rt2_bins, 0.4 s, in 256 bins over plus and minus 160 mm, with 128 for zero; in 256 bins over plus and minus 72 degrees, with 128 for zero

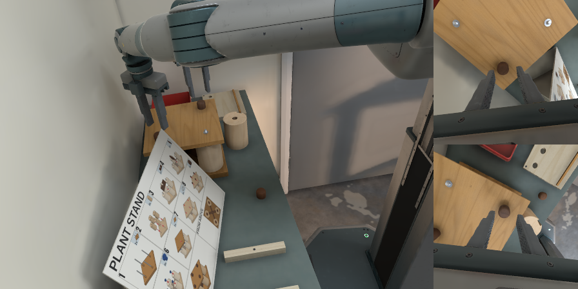R 568 -295 227, -1 0 -100, -90 -44 1, 46. L 690 -124 227, -1 0 -100, -87 49 1, 46. Base. Camera 434 669 768, 8 -77 -63, -99 -1 -12

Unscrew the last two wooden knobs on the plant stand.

0 128 128 124 128 127 128 163 129 128 124 128 128 128 163 128 128 128
